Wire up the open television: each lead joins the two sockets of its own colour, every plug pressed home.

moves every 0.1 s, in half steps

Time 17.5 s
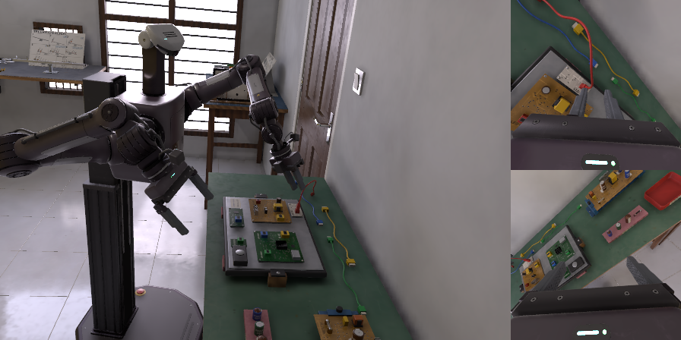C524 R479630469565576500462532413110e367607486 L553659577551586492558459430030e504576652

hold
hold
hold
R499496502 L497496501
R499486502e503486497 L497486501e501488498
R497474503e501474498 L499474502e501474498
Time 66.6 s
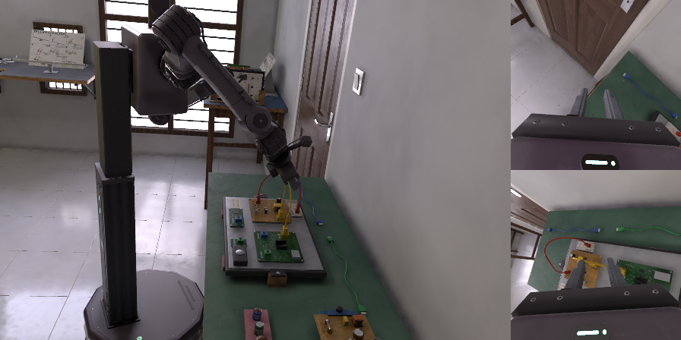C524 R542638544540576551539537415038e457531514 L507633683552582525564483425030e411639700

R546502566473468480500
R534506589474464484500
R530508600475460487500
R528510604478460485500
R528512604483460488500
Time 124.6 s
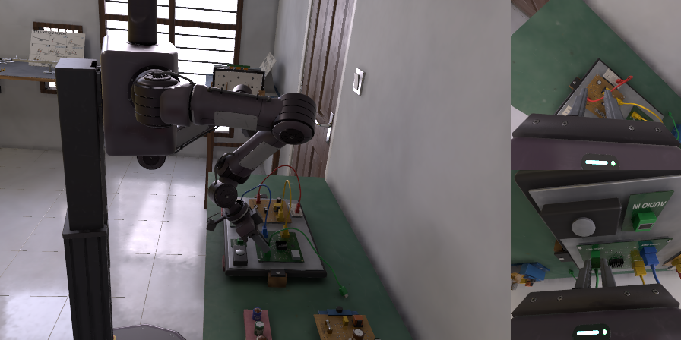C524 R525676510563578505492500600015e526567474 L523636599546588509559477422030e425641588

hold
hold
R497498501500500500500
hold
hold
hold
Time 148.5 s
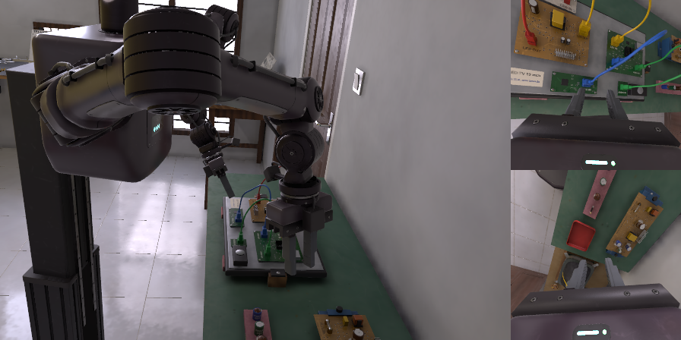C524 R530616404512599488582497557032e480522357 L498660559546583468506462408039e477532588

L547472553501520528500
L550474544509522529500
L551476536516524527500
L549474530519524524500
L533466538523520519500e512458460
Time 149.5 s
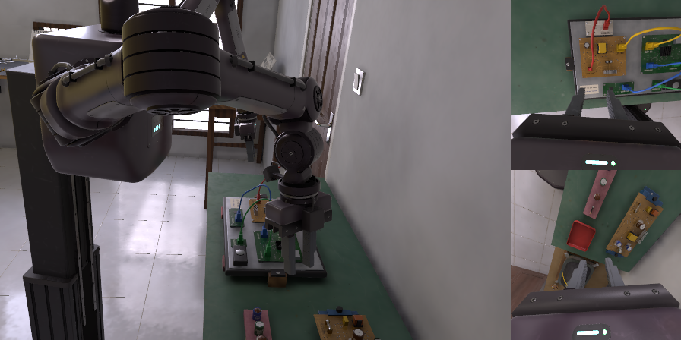C524 R530615404512599488582497557032e479522357 L510638590520598495494496400039e474501570

L467454567509486476500e415480516
L469464557499484474500
L471476545491486473500
L475484533487488476500
L480490520490492481500
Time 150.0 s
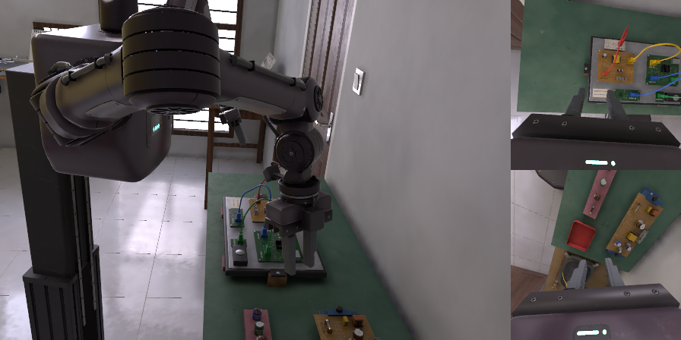C524 R530615404512599488582497557032e480522357 L502631603542591495506491401039e456499575

L487494512494496487500
L492496504496498494500
hold
hold
hold
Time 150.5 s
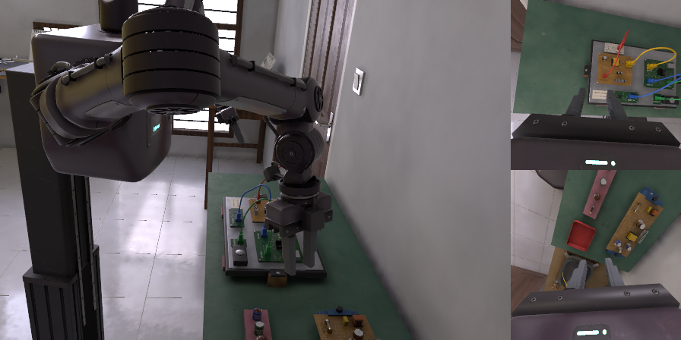C524 R530616404512599488582497557032e480522357 L501630604546589493507489401039e453501576

hold
hold
hold
hold
hold
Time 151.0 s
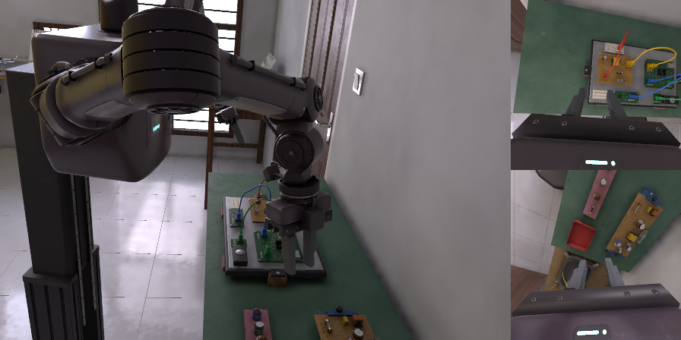C524 R530615404512599488582497557032e480522357 L501630605546589493507489401039e453501576

hold
hold
hold
hold
hold
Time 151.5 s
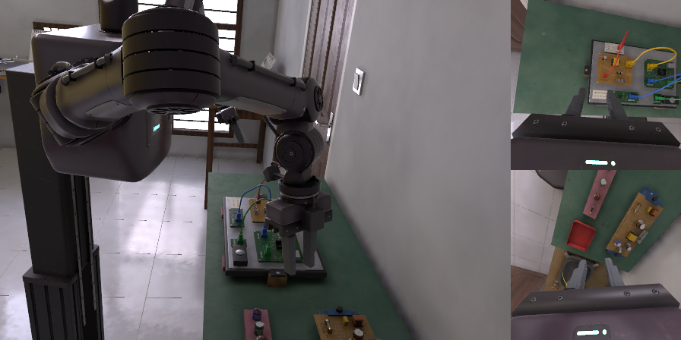C524 R530615404512599488582497557032e480522357 L501630604546589493507489401039e453501576

done
